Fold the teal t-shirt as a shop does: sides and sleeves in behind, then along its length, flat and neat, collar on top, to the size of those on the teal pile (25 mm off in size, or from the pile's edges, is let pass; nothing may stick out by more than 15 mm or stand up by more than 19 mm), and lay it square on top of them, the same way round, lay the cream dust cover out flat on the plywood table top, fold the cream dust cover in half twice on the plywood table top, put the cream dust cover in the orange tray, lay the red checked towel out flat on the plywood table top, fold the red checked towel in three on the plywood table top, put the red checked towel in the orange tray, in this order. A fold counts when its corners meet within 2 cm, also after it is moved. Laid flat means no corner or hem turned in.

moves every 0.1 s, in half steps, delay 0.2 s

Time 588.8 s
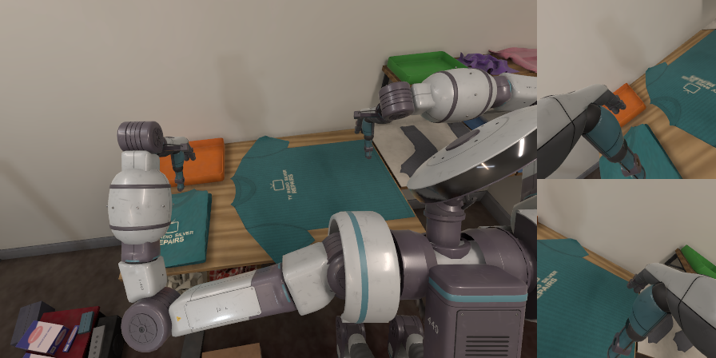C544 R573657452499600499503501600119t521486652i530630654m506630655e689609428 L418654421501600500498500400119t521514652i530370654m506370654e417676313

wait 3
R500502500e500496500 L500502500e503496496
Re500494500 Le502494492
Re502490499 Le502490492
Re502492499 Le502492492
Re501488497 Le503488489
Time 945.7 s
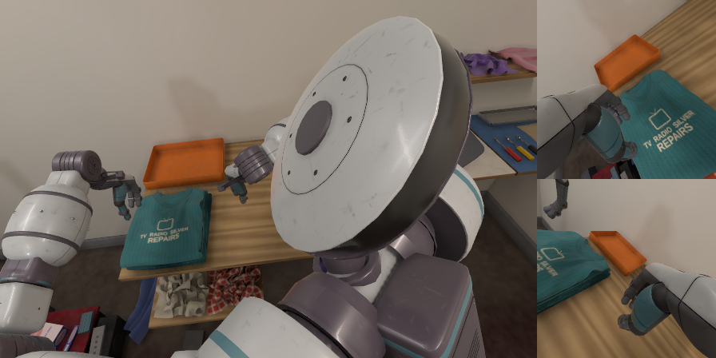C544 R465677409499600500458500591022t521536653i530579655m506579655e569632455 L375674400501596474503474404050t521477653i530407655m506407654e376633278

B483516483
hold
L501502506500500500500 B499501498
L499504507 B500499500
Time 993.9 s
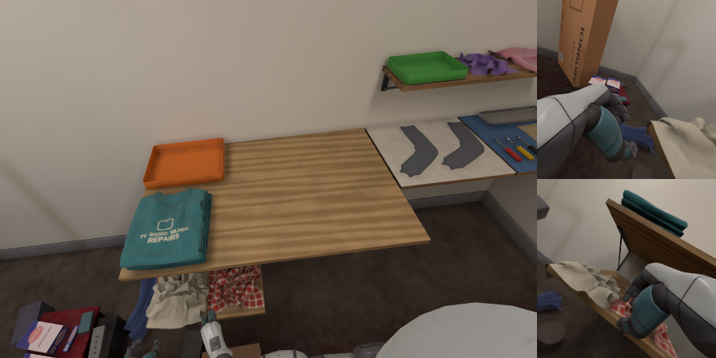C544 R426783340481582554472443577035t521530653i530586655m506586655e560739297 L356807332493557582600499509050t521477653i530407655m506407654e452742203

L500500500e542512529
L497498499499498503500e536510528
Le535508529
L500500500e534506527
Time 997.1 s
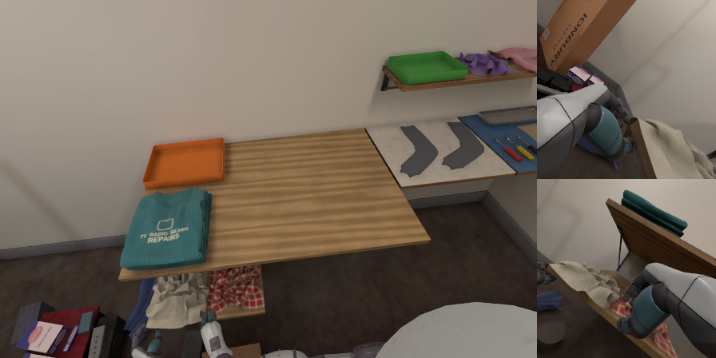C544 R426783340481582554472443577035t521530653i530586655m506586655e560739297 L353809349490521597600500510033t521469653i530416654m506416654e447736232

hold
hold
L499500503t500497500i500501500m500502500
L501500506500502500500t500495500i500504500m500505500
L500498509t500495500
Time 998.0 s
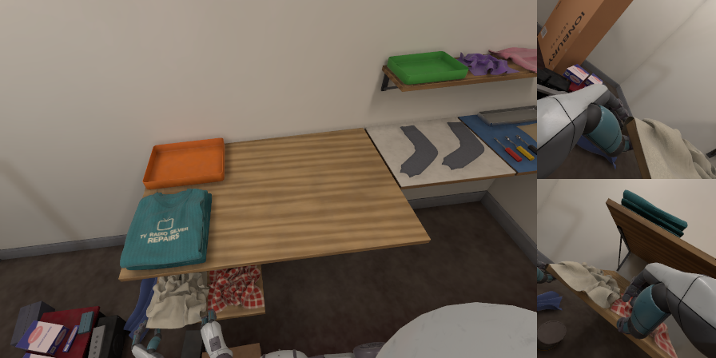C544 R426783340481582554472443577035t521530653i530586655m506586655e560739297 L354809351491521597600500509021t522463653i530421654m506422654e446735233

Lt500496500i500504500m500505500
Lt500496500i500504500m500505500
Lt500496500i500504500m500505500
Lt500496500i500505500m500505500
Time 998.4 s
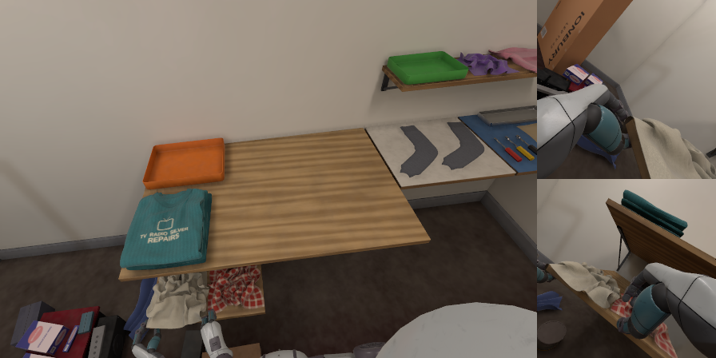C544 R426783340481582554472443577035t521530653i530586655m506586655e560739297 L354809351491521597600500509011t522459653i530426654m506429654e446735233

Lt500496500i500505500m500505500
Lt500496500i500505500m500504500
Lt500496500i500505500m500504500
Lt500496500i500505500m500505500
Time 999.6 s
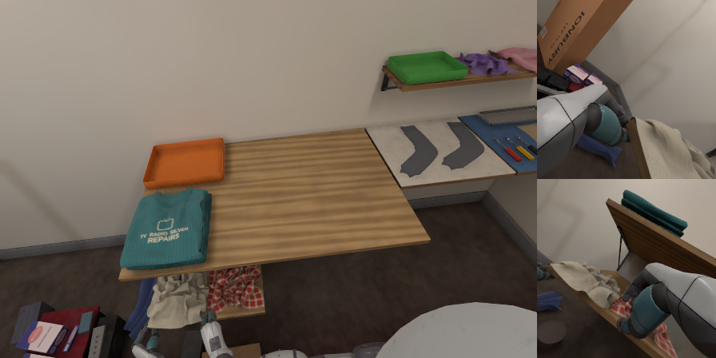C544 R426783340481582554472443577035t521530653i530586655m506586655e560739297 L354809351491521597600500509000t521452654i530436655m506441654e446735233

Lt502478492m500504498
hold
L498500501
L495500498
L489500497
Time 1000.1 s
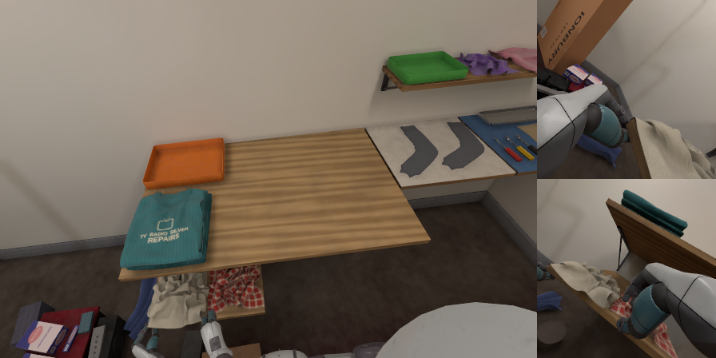C544 R426783340481582554472443577035t521530653i530586655m506586655e560739297 L354809351491521597600500509000t521453654i531437655m506442653e446735234

L483498494
L479496491
L479494487
L481492486497500499500t502475491i498516494
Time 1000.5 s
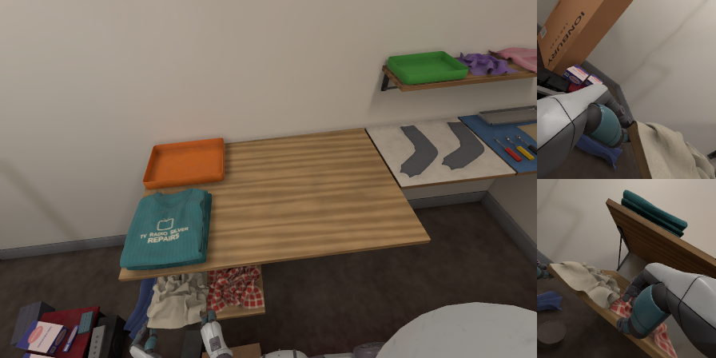C544 R426783340481582554472443577035t521530653i530586655m506586655e560739297 L350809350491521597600500509000t521453654i531437655m506442653e443734234

L486486487492500498500
L489480485487500498500
L493474483486500499500t503472489i498518492m501505497
L495470482484500500500t503468487i497521491m501506496
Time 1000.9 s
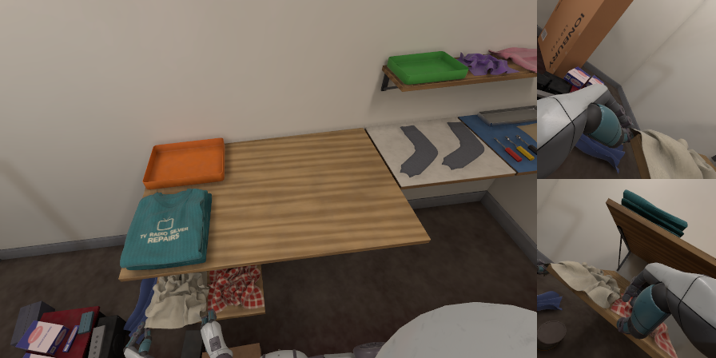C544 R426783340481582554472443577035t521530653i530586655m506586655e560739297 L347806347492526596600500509000t521453654i531437655m506442653e444736228

L496466484484500500500t504465485i496522490m501508496
L496464484486500499500t505466484i494520490m501509495
L498466485486500499500t506464483i495522489m501510495
L501468486487502501500t507462481i497526487m500511493
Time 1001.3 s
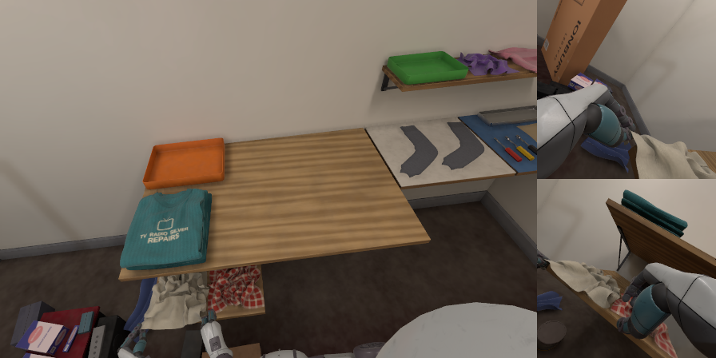C544 R426783340481582554472443577035t521530653i530586655m506586655e560739297 L346800344492536593600500509000t519449653i531439655m507441654e450740221

L501470486486502503500m498512493
L500470484486502503500m497512493
L504470486486504503500
L504470486486504503500
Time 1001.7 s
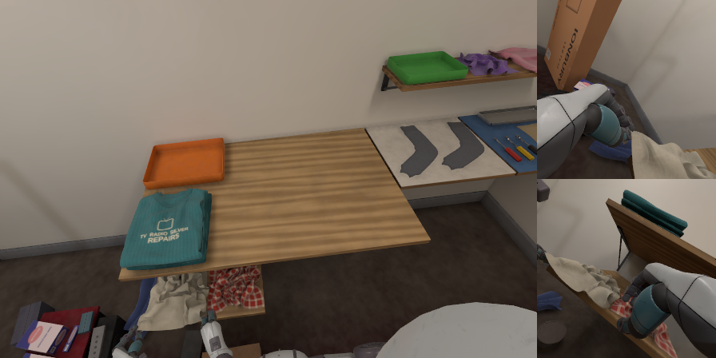C544 R426783340481582554472443577035t521530653i530586655m506586655e560739297 L346795340493546589600502507000t521449653i531438655m511440654e456742218

L506472485484504504500
L507472487486504503500
L507470487487504505500
L507472487487504505500
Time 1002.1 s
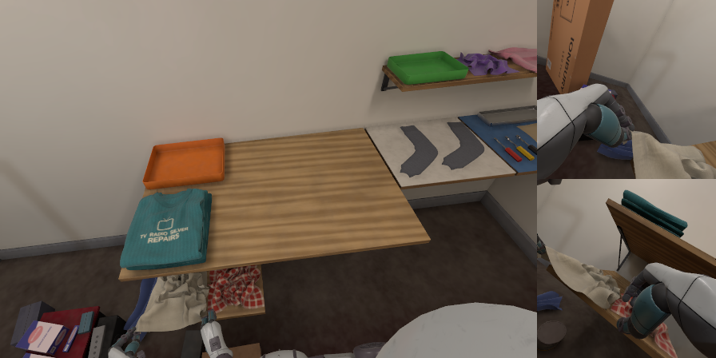C544 R426783340481582554472443577035t521530653i530586655m506586655e560739297 L347789337494554584600505504000t521449653i531438655m510440654e459743215

L508474489486504503500
L506476490488504502500
L505482493492502502500
L504488495494502501500
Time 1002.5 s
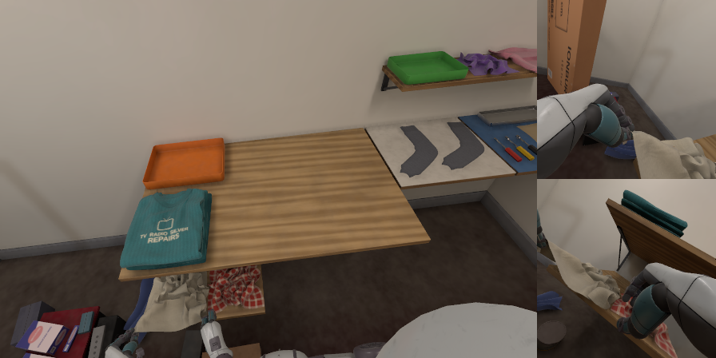C544 R426783340481582554472443577035t521530653i530586655m506586655e560739297 L349784335494562578600508501000t521449653i531438655m510440654e460744212

L503494498
hold
hold
hold
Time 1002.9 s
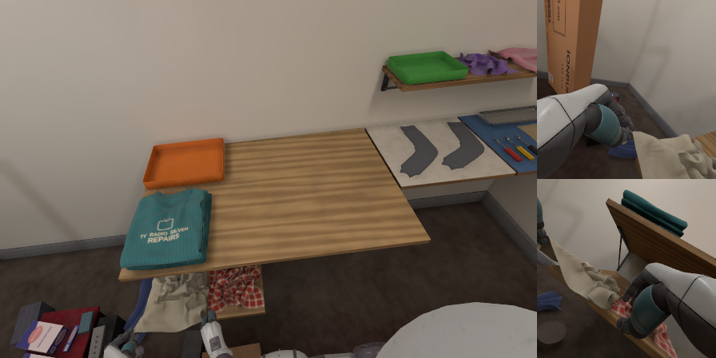C544 R426783340481582554472443577035t521530653i530586655m506586655e560739297 L349782334495564577600508500000t521449653i531438655m510440654e460744211

hold
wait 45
L499496498498504501500
L499490494497508502500
L498484488495512503500
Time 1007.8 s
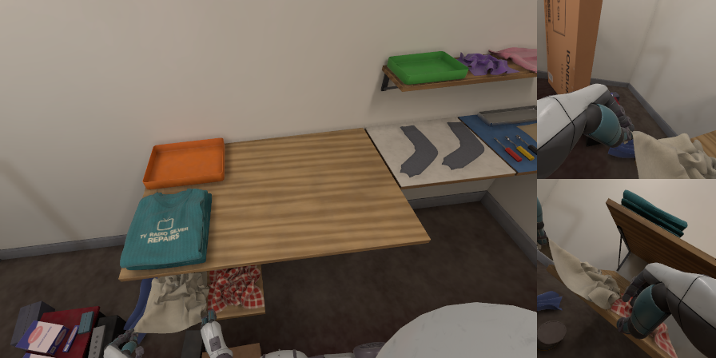C544 R426783340481582554472443577035t521530653i530586655m506586655e560739297 L350782334495564577600508499000t521450653i530438655m511439654e459744210

L498480485493516504500
L495472482493520504500
L494470481491524505500
L494470478491526505500
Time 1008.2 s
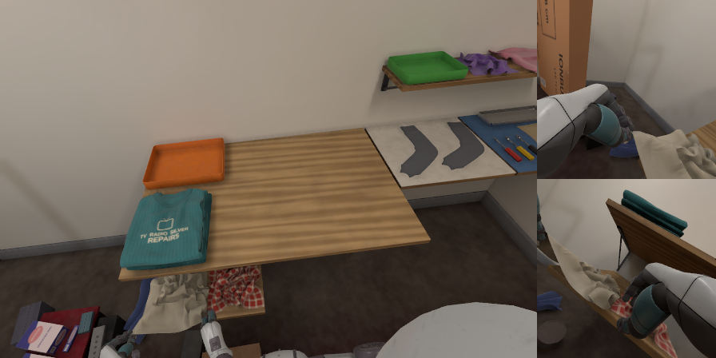C544 R426783340481582554472443577035t521530653i530586655m506586655e560739297 L349778331501568574599511489000t521450653i530438655m511439654e450741201

L496468477491526505500
L496468477491526505500
L494466478491526505500
L494468478491526505500
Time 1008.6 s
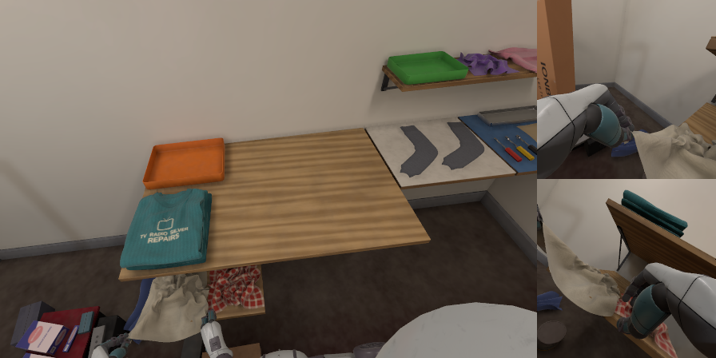C544 R426783340481582554472443577035t521530653i530586655m506586655e560739297 L348772326510572568595514471000t521450653i530438655m511439654e433732187

L496468477491524505500
L496468477490524506500
L497466479491522508500
L497464479491522508500
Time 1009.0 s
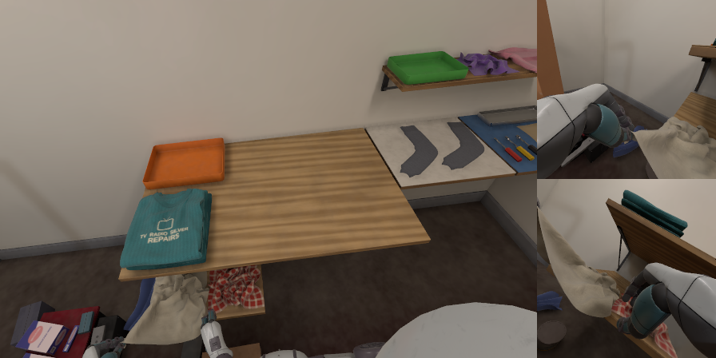C544 R426783340481582554472443577035t521530653i530586655m506586655e560739297 L348766321517577561588515455000t521450653i530438655m511439654e417719176

L497466479491522508500e436424467
L494464478490522510500e438420471
L497466479490522510500
L497466479490522510500
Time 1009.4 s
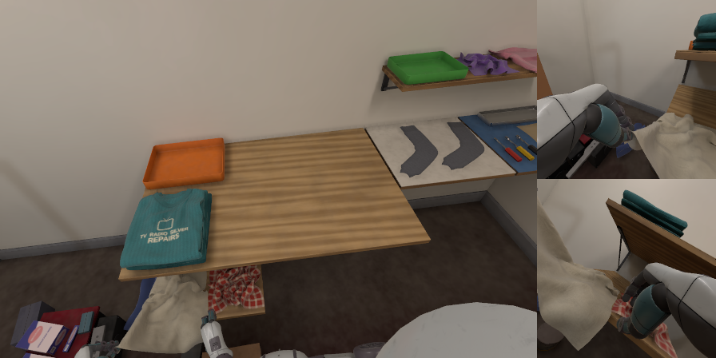C544 R426783340481582554472443577035t521530653i530586655m506586655e560739297 L347759317520583553579518442000t521450653i530438655m511439654e405704170

L497466479491520508500
L496468481492518507500
L498472485492518507500
L499480489494514506500
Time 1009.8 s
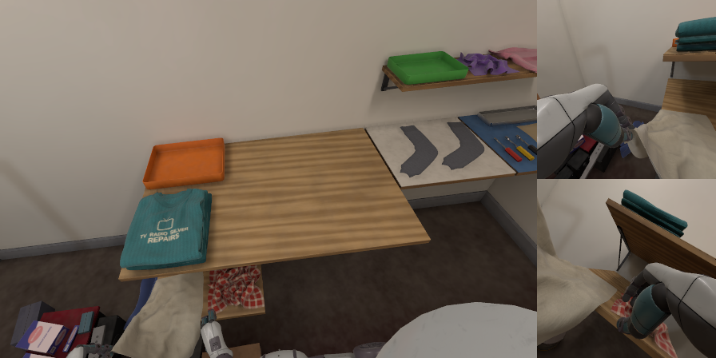C544 R426783340481582554472443577035t521530653i530586655m506586655e560739297 L347753312521587544569518430000t521450653i530438655m511439654e397691166

L500486491495510503500
hold
L499496498
hold
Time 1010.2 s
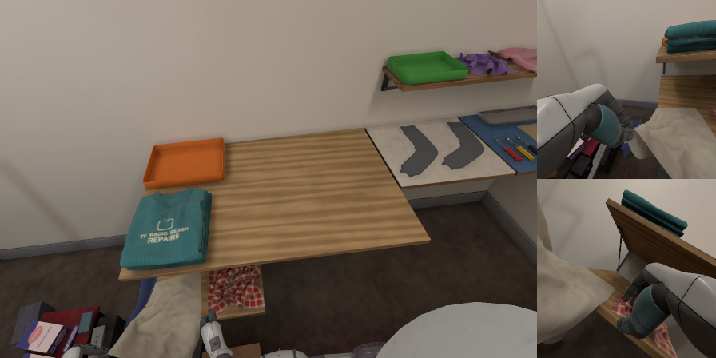C544 R426783340481582554472443577035t521530653i530586655m506586655e560739297 L346750310522589539563518425000t521450653i530438655m511439654e394686165

hold
hold
hold
hold
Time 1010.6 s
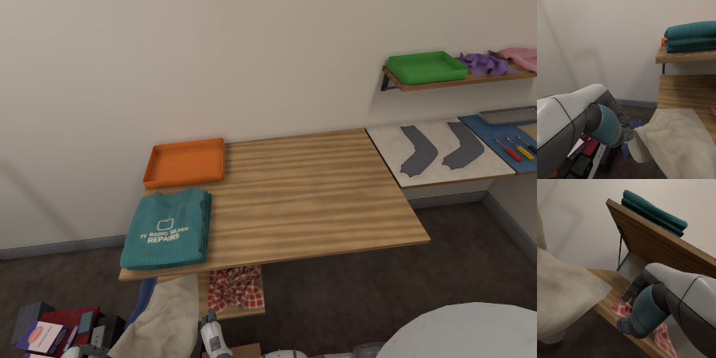C544 R426783340481582554472443577035t521530653i530586655m506586655e560739297 L346750310522589539563518425000t521450653i530438655m511439654e394686165

hold
hold
hold
hold
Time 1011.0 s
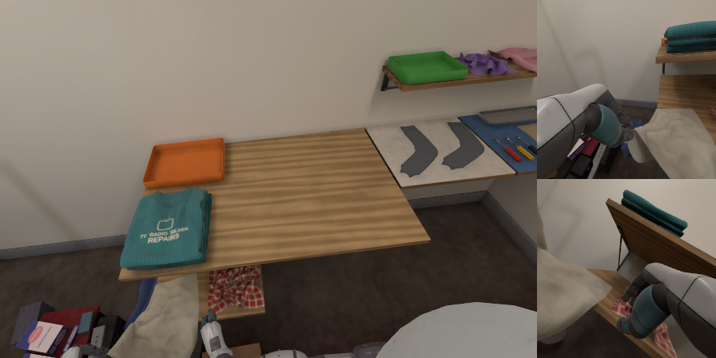C544 R426783340481582554472443577035t521530653i530586655m506586655e560739297 L346750310522589539564518425000t521450653i530438655m511439654e394686165

hold
hold
hold
hold
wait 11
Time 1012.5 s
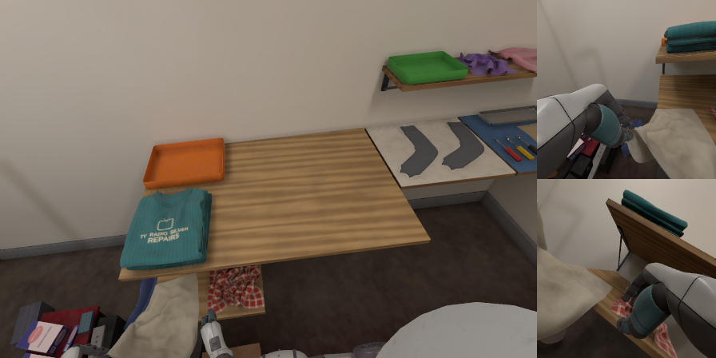C544 R426783340481582554472443577035t521530653i530586655m506586655e560739297 L346750310522589539563518425000t521450653i530438655m511439655e394686165

hold
hold
hold
hold
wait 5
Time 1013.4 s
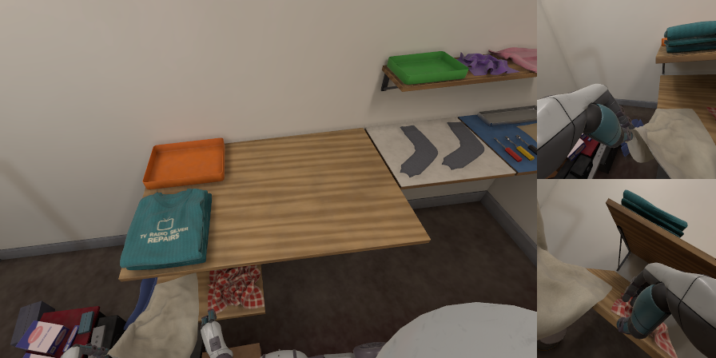C544 R426783340481582554472443577035t521530653i530586655m506586655e560739297 L346750310522589539563518425000t521450653i530438655m511439654e394686165

hold
hold
hold
hold
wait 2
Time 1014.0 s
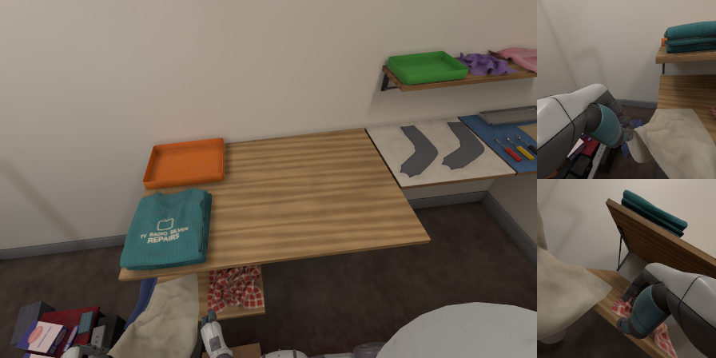C544 R426783340481582554472443577035t521530653i530586655m506586655e560739297 L346750310522589539563518425000t521450653i530438655m511439654e394686165

hold
hold
hold
hold
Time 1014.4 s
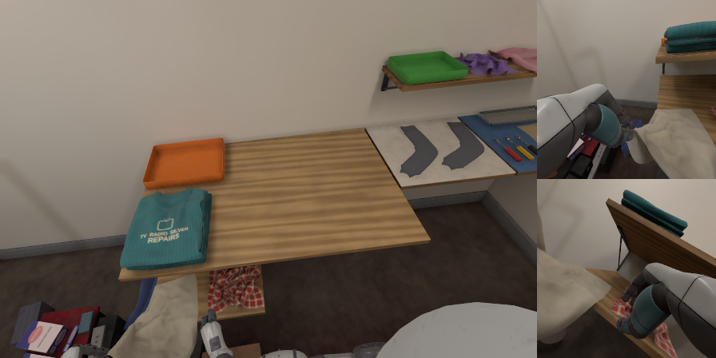C544 R426783340481582554472443577035t521530653i530586655m506586655e560739297 L346750310522589539563518425000t521450654i530438655m511439654e394686165

hold
hold
hold
hold
